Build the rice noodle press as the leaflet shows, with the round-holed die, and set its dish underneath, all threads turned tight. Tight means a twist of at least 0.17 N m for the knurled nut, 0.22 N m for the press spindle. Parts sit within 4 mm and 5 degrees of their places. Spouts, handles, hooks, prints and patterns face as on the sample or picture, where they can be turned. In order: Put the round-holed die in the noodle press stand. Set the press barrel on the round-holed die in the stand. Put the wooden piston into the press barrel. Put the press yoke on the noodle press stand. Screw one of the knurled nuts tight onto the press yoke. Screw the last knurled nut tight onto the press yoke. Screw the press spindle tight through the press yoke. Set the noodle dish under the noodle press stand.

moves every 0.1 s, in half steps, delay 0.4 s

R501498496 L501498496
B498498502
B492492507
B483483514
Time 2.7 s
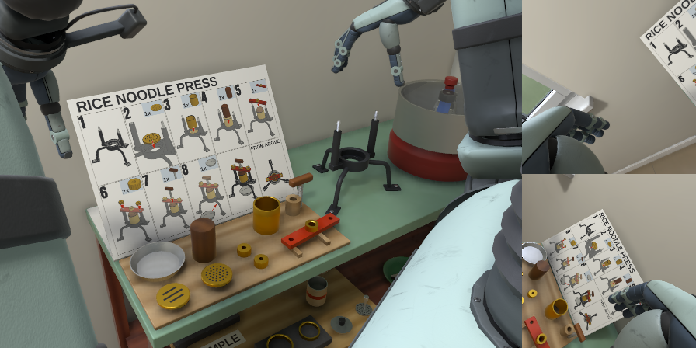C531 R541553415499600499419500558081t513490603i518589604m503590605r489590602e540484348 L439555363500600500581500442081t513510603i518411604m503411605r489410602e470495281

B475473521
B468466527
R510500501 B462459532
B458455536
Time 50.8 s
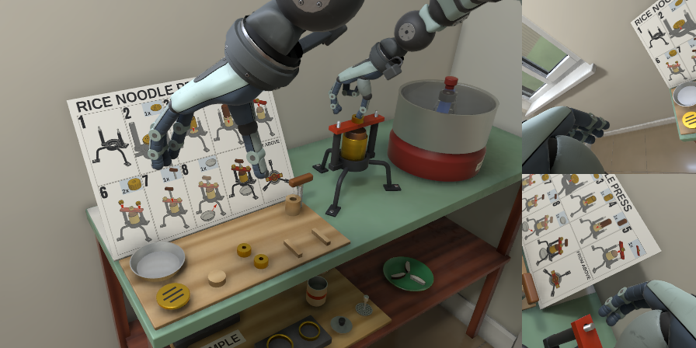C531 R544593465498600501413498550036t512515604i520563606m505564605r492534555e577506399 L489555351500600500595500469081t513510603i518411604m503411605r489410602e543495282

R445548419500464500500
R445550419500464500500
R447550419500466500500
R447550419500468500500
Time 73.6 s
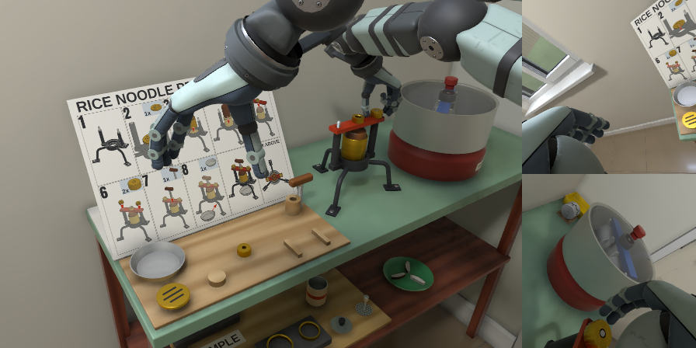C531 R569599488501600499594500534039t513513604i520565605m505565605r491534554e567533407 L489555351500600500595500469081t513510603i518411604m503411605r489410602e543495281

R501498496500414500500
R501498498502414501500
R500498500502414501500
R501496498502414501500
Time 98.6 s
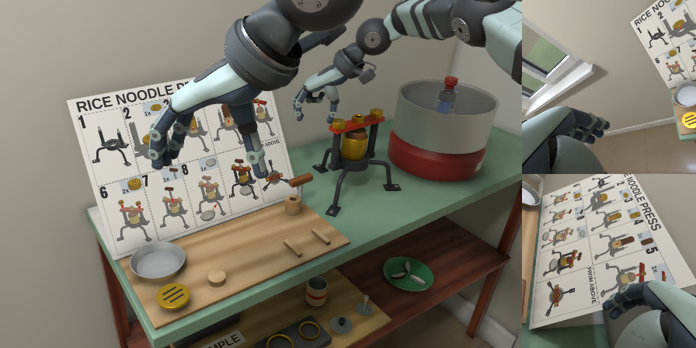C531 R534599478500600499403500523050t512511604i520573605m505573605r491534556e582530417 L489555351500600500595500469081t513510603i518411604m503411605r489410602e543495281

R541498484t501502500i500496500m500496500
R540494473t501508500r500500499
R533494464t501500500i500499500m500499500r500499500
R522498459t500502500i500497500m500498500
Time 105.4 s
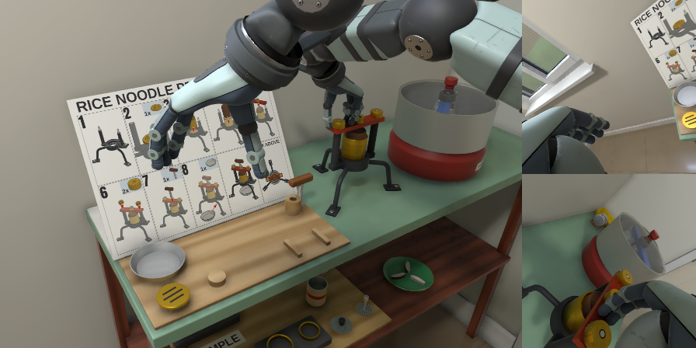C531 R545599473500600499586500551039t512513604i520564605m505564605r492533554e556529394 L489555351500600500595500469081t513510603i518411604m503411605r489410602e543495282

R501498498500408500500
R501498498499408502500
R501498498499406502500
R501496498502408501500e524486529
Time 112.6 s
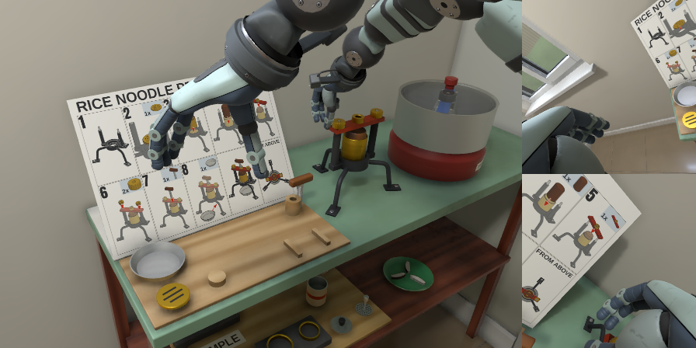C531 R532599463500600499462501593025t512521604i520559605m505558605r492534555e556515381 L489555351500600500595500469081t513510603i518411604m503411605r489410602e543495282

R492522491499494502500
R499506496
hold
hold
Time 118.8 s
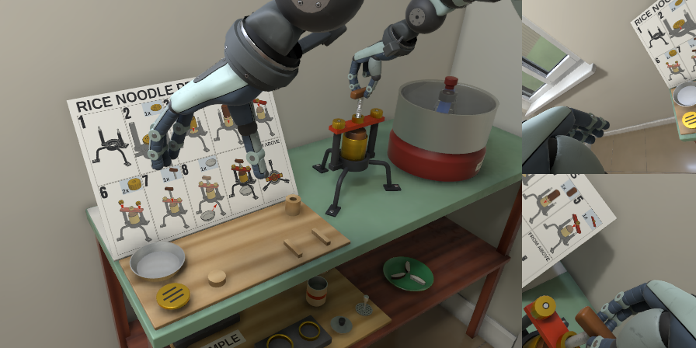C531 R556584480497600499435499576013t512526605i519552606m505552605r491536547e577508401 L489555351500600500595500469081t513510603i518411604m503411605r489410602e543495282

R472500541t501504498i500501500m500502500
R493500548t500499499i500505500m500505501r500500501
R512498546t500500499i501502500m500502500r500499503
R529496533t499495499i501505500m500505500r500499504
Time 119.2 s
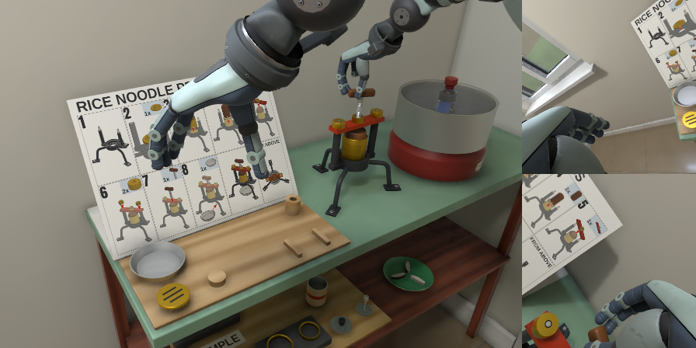C531 R548584481500600500435500576017t513523605i519553605m505553605r491536547e574511401 L489555350500600500595500469081t513510603i518411604m503411605r489410602e543495282

R540496519t499497500i501502500m500502500r501498505
R542496499t498493500i500505500m500505500r501499504
R540500480i500502500m500502500r501499504
R527500463t498490500i500505500m500505500r500500503
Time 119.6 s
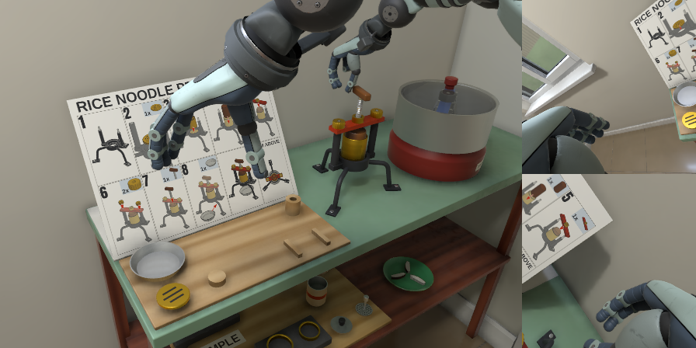C531 R549585491500600499435500576021t514523604i520557605m505557605r491535549e580516409 L489555351500600500595500469081t513510603i518411604m503411605r489410602e543495281

R511500453t499487500i500507500m500507500
R490500453t500483500i500510500m500510500
R474498458t501482500i500509500m500510500r500500501
R461498472t502486499
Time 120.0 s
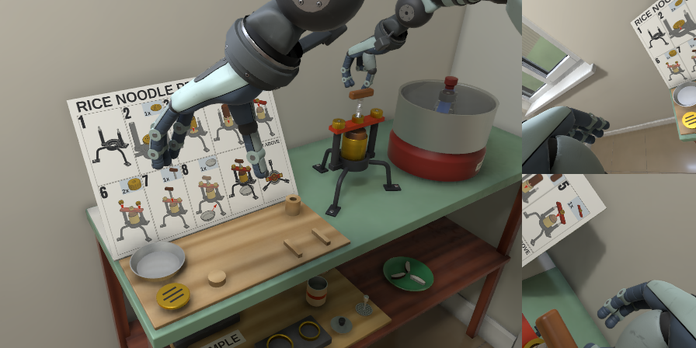C531 R557585488500600500435500576030t512518603i520561606m505561605r492534554e581512407 L489555351500600500595500469081t513510603i518411604m503411605r489410602e543495281

R454500491
R456500513t503497500
R467500529t503502501
R484498541t502505501
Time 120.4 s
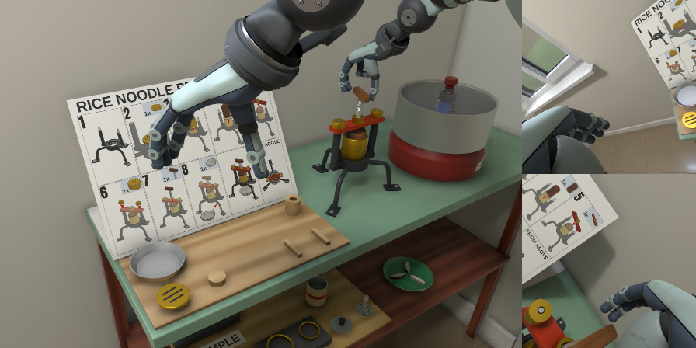C531 R552585481500600500435500576060t510499603i520571606m505572605r492534555e575509401 L489555351500600500595500469081t513510603i518411604m503411605r489410602e543495281

R502500545t500507501
R525500540500500500500t499508501
R539500528t497507500
R549498510t496507500
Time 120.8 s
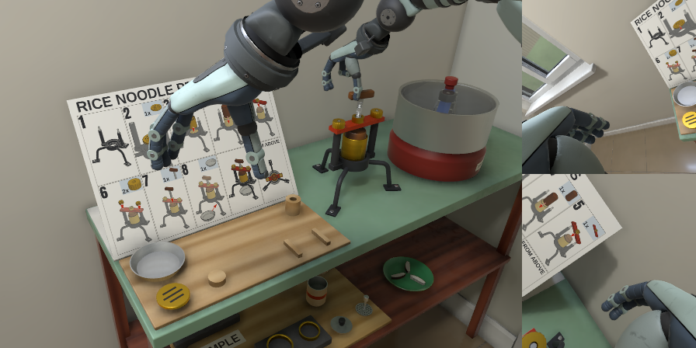C531 R545586486500600500435500576063t515497604i520572606m505573605r492534556e576514405 L489555351500600500595500469081t513510603i518411604m503411605r489410602e543495282

R550498489t495504500
R542498470e491484482
R525498456t497499500
R506498449
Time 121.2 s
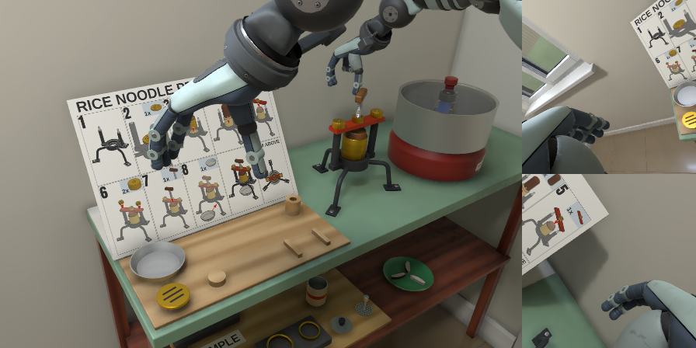C531 R551586493500600499435501576053t515507604i520572606m505573605r492534556e581517410 L489555351500600500595500469081t513510603i518411604m503411605r489410602e543495281

R487498451t500497500
R470500463t501496500
R458500475
R454500498t503498500
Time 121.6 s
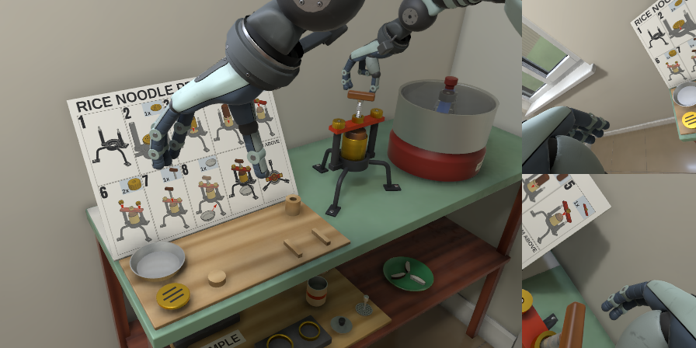C531 R557586485500600500435500576050t510509604i520572606m505573605r492534556e578512405 L489555351500600500595500469081t513510603i518411604m503411605r489410602e543495281

R458498518
R472500535t504501501
R488500542
R511500544t502504501
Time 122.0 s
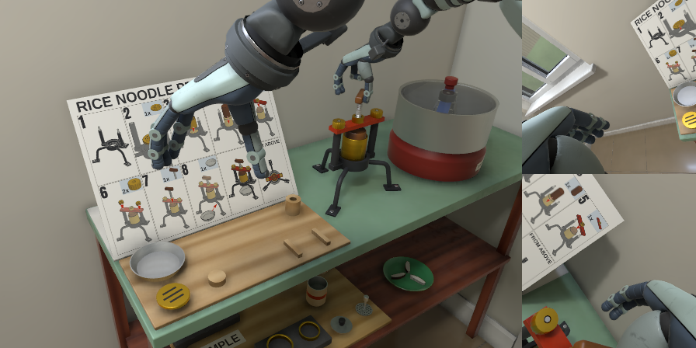C531 R549586481500600500435500576056t510504604i520572606m505573605r492534556e574512401 L489555351500600500595500469081t513510603i518411604m503411605r489410602e543495282

R528498537
R543498523t498504500
R549498504t497503499
R548498482t496501499
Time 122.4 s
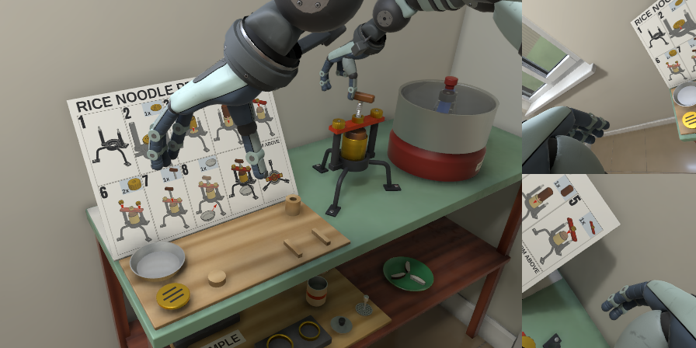C531 R546587489500600499435501576057t515503605i520572606m505573605r492534556e577517408 L489555351500600500595500469081t513510603i518411604m503411605r489410602e543495282

R537498466
R519498454t497497500
R502500448t499496500
R482500454t500496500
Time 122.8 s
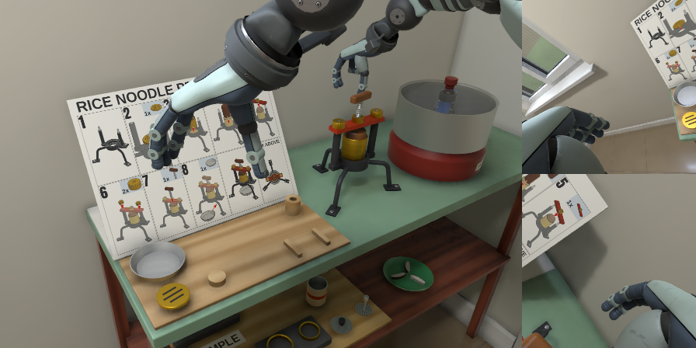C531 R555587491500600499435500576050t514510605i520572606m505573605r492534556e581516410 L489555351500600500595500469081t513510603i518411604m503411605r489410602e543495281

R465500465t501496500
R454498485t502497500
R455498502
R468498513t503500500
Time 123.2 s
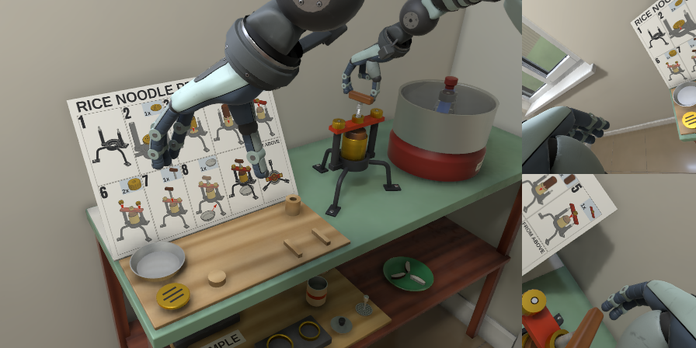C531 R555587482500600500435500576052t510508604i520572606m505573605r492534556e576511403 L489555351500600500595500469081t513510603i518411604m503411605r489410602e543495281

R482500515t503502500
R492498518
R494498519t501505500
R498498520
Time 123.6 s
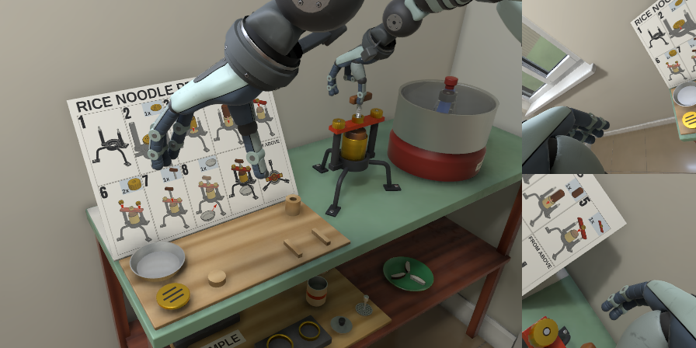C531 R547587482500600499435501576057t512503604i520572606m505573605r492534556e574513402 L489555351500600500595500469081t513510603i518411604m503411605r489410602e543495282

R499498521t498508500
R501498517t496510500
Rt494512500
Rt492514500
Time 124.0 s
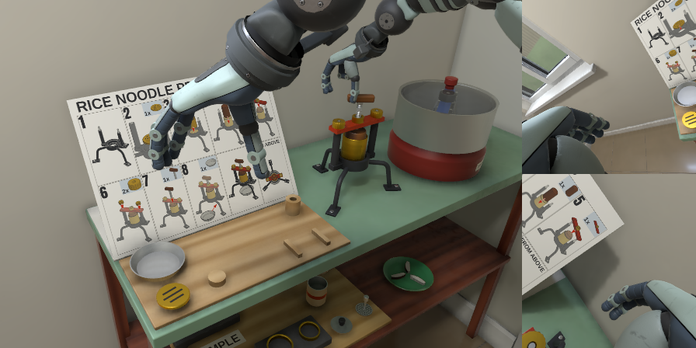C531 R545588486500600499435501576060t517499604i520572606m505573605r492534556e575516405 L489555350500600500595500469081t513510603i518411604m503411605r489410602e543495282

Rt491515500
Rt490517500
R501498509t489518499
R502498513t489520499
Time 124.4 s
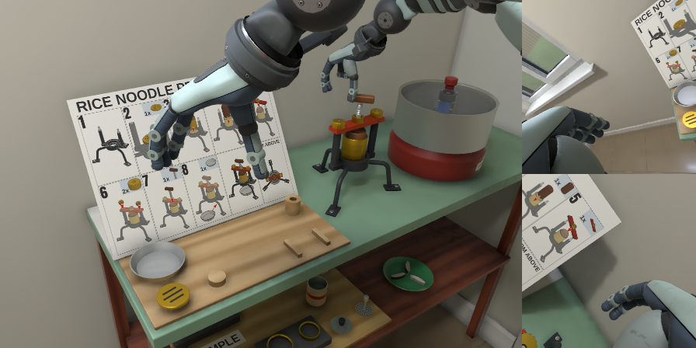C531 R545588487500600499435501576061t519499604i520572606m505573605r492534556e576517407 L489555350500600500595500469081t513510603i518411604m503411605r489410602e543495282

R504498514t488521499
Rt488523498
Rt487524498
Rt486526498
R503498509t486527497
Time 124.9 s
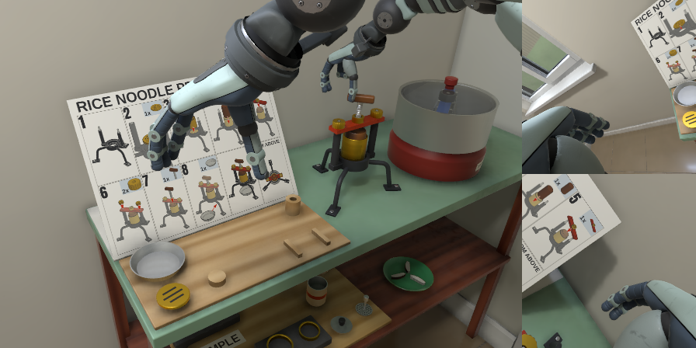C531 R545588487500600499435501576061t518499604i520572606m505573605r492534556e576517407 L489555350500600500595500469081t513510603i518411604m503411605r489410602e543495282

R503498497t485528497
R503498484t486529496
R506494481t488527496e484488478
R510490482t495512499i500499500m500498500
R509478490t502499500i500496500m500495500
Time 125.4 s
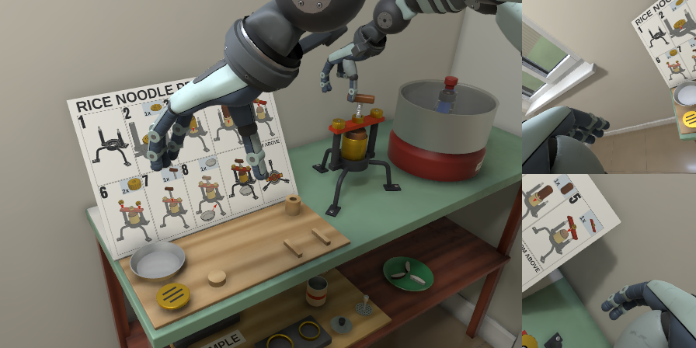C531 R545588486500600499435501576060t516500604i520572606m505573605r492534556e576516406 L489555350500600500595500469081t513510603i518411604m503411605r489410602e543495282

R504466495t504493501i500492500m500492500
R492470485502496501500i500490500m500489500
R478486465501494503500t502495500i500489500m500489500
R457508444502492507500i500488500m500488500
